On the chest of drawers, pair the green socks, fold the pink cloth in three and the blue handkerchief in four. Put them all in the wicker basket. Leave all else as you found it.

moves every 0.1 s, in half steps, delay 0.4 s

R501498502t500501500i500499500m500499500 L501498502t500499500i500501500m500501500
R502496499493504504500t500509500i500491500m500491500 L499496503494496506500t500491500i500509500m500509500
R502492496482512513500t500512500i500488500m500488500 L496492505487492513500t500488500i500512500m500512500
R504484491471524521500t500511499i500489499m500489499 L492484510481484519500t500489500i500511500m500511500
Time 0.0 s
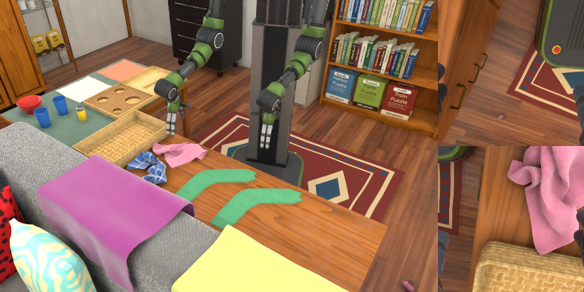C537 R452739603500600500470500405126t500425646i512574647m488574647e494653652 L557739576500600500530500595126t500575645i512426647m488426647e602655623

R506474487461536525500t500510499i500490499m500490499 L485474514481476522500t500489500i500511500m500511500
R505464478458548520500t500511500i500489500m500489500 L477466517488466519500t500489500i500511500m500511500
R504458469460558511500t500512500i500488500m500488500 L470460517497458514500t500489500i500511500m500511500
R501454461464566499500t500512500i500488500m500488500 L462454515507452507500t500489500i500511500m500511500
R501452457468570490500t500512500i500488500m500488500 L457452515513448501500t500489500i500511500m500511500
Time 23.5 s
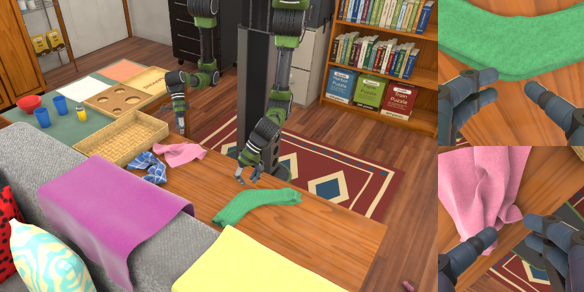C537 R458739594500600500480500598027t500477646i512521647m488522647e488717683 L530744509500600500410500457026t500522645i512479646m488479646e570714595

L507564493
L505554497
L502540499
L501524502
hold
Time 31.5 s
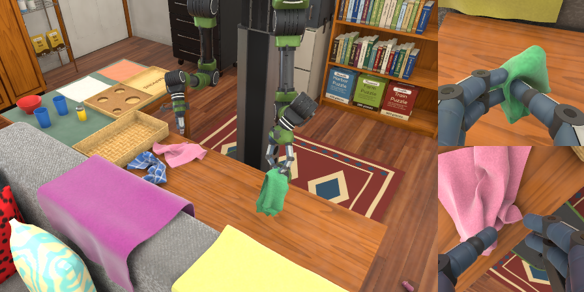C537 R458739594500600500480500598027t500477646i512521647m488522647e488717683 L554709484489577437411520540000t500506646i512489647m488489647e576711584

L585498432486500490500
L594498424490500488500
L600496418493500485500
L600496415495500482500
L600494415494500480500
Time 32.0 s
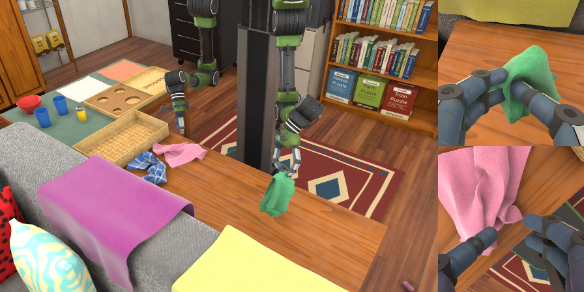C537 R458739594500600500480500598027t500477646i512521647m488522647e488717683 L561709478491574433411525539000t500506646i512489647m488489647e577711581

L601496417497500481500
L601494417500500481500
L602494414511500484500
L601492412521498484500
L596492416529500486500
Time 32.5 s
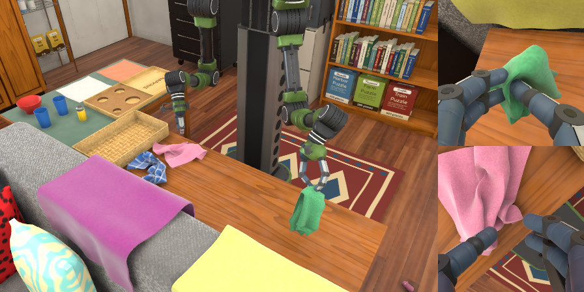C537 R458739594500600500480500598027t500477646i512521647m488522647e488717683 L582708460499571430415537538000t500506646i512489647m488489647e584704569

L588492423535500487500
L574492437535500492500
L554490454533500496500
L533492477522500498500
hold
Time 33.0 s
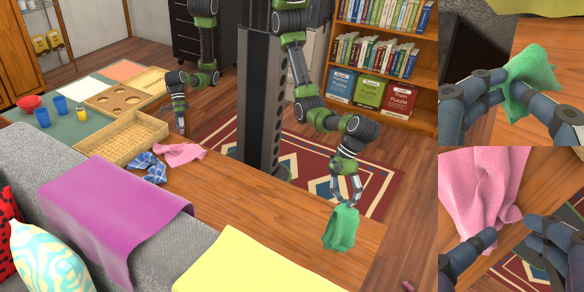C537 R458739594500600500480500598027t500477646i512521647m488522647e488717683 L604708441507579439420541543000t500506646i512489647m488489647e592688549

hold
hold
L499496503500500500500
hold
hold
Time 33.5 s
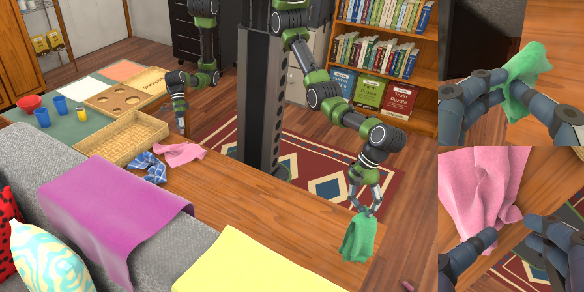C537 R458739594500600500480500598027t500477646i512521647m488522647e488717683 L613708433510588454421535550000t500506646i512489647m488489647e599664533

hold
hold
hold
L498494504
hold
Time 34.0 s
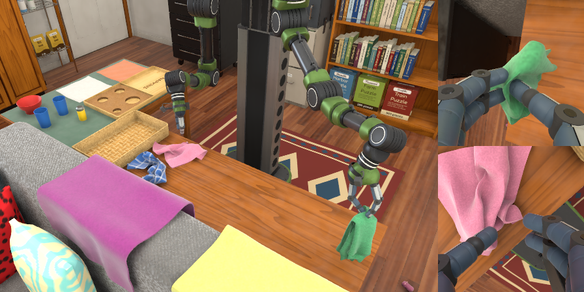C537 R458739594500600500480500598027t500477646i512521647m488522647e488717683 L613708433510588454421535550000t500506646i512489647m488489647e599663533

hold
hold
hold
L489522512
L474546523498502501500
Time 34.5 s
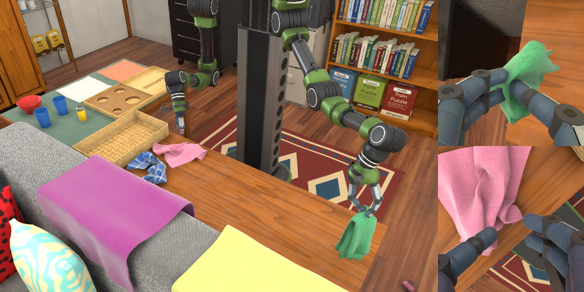C537 R458739594500600500480500598027t500477646i512521647m488522647e488717683 L613707433510588454421535550000t500506646i512489647m488489647e598663533

L449566542495502503500
L427568556492502505500
L411570568493502507500
L404572573497502507500
L407578571506502506500
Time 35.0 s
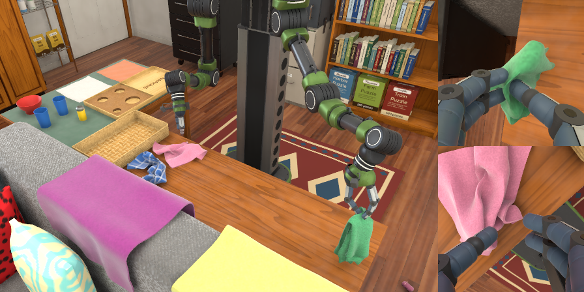C537 R458739594500600500480500598027t500477646i512521647m488522647e488717683 L609714436509588453421535550000t500506646i512489647m488489647e596670536

L410584567516502506500
L415590563523502507500
L415592561527502509500
L415594561531500509500
L417592560536500505500
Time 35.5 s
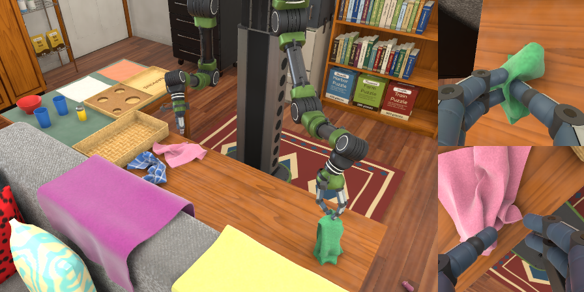C537 R458739594500600500480500598027t500477646i512521647m488522647e488717683 L592728449505588452420532551000t500506646i512489647m488489647e589689549

L419586559538500504500
L425578554539500501500
L437564547534500502500
L450548537527500502500
L470528524
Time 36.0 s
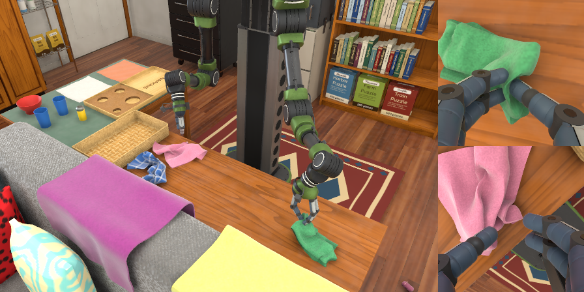C537 R458739594500600500480500598027t500477646i512521647m488522647e488717683 L574748462500596472419517557000t500506646i512489647m488489647e582694554

L484512512
L495502508503500501500
hold
hold
hold
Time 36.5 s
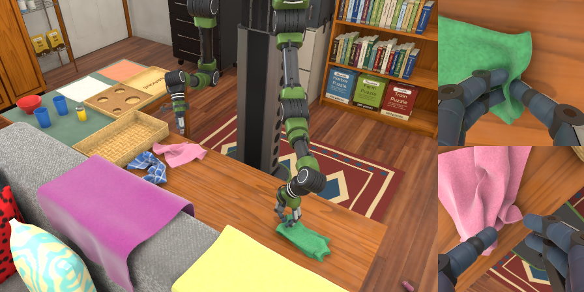C537 R458739594500600500480500598027t500477646i512521647m488522647e488717683 L563760470499600492419504559000t500506646i512489647m488489647e577690549

hold
hold
L500500500
hold
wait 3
Li500510496
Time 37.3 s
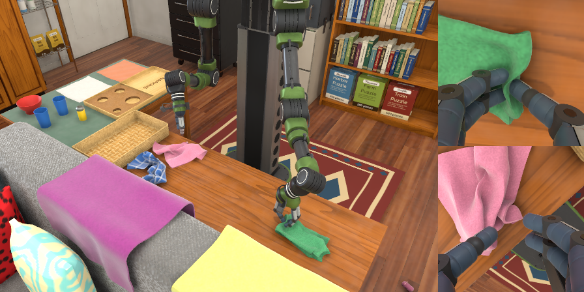C537 R458739594500600500480500598027t500477646i512521647m488522647e488717683 L563761470499600493419503559000t500506646i512489647m488489647e576690549

Lt500494497i500505497m500505498
Lt500507499i500497498m500497499
Lt500515500i500491500m500491500
Lt500516500i500490500m500490500
hold
Lt500504500
Lm500499500
L501494502497500499500t500499500
